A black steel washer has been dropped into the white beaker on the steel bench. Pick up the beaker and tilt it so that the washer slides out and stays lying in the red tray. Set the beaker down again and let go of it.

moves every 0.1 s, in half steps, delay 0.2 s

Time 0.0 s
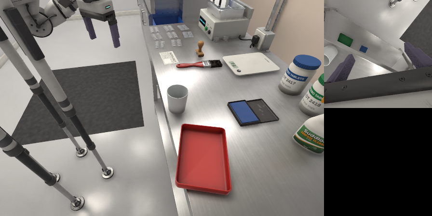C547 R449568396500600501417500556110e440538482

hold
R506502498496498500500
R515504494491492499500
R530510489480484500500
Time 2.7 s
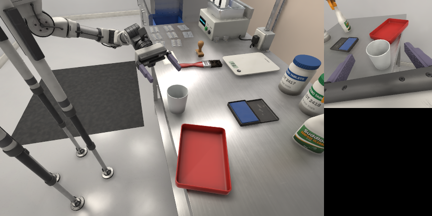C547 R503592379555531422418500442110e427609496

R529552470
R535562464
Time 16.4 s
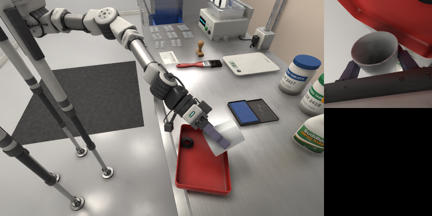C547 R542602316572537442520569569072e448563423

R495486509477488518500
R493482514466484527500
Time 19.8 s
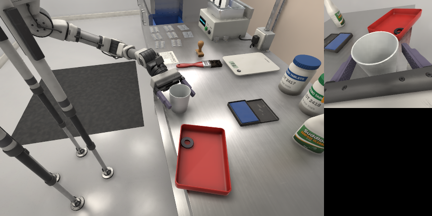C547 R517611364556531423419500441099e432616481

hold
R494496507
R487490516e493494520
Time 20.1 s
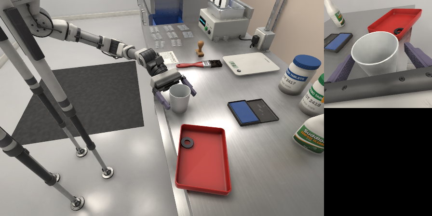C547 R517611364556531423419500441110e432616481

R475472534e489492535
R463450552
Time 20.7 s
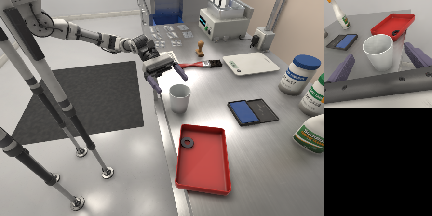C547 R508599376556531423419500441110e428615490

R472442536
R482462525
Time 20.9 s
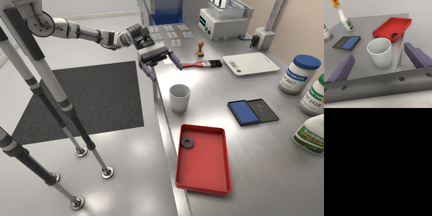C547 R504591382556531423419500441110e426612496

R492480512
R498490505
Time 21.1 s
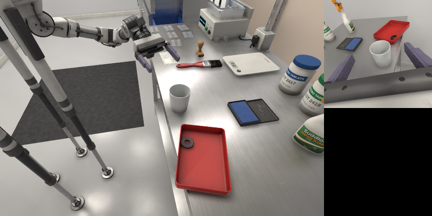C547 R501585385556531423419500441110e425609499

hold
hold
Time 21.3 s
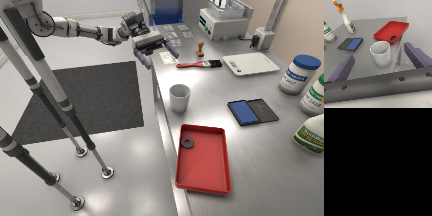C547 R500584386556531423419500441110e425608500

hold
hold
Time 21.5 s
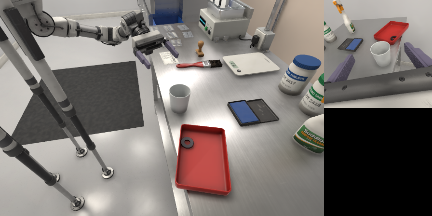C547 R500583387556531423419500441110e425608501

hold
hold
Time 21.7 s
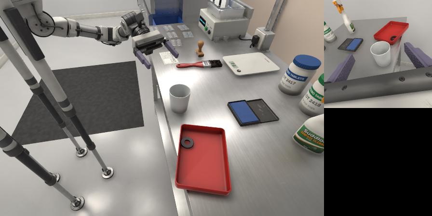C547 R500583387556531423419500441110e425608501

hold
hold
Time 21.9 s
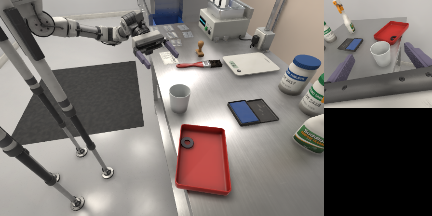C547 R500583387556531423419500441110e425608500

hold
hold
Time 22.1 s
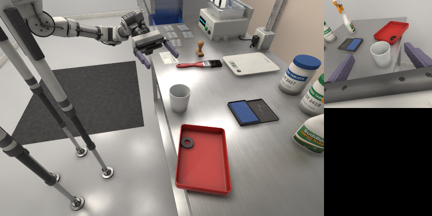C547 R500583387556531423419500441110e425608500

done
